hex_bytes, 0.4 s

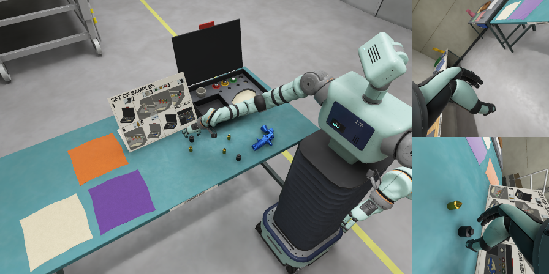R -74 1122 1011, -6 93 37, -99 0 -15, 46, tips 13 10 105, 18 69 105, 3 68 106. L 467 876 407, 0 100 0, 85 0 52, 50, tips 13 -8 105, 18 -71 105, 4 -71 105. Base. Camera 1180, 0 75 66, 100 0 0

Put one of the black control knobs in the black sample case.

8268108C58008008007FB80183D8008007DB8008007E8800800800800800800800614800800800800800800800800800800800800
